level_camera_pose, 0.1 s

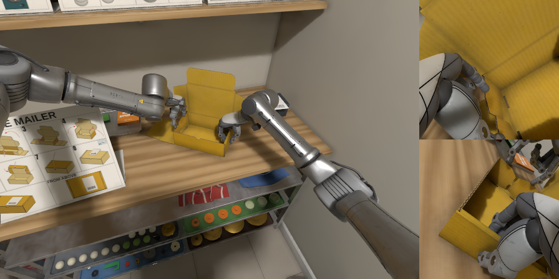R 77 550 566, 0 100 3, -94 -1 33, 5, tips 17 38 133, 24 58 133, 6 59 132, -11 47 58. L -129 503 639, 0 100 0, -27 0 -96, 46, tips 12 -9 133, 17 -96 134, 6 -47 81, -11 -43 72. Base. Head 5 44. Camera 587, 0 70 72, 100 0 0
R519637391500600503406499533005t500500500i500500500m500500500r500500500 L468626410500600500473500404046t500500500i500500500m500500500r500500500 B500500500 E500500

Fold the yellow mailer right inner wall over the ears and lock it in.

R520642391499600500406499534000t501519493i500495498m499498499r500500502 L468626410500600500473500404051t499505500i500501500
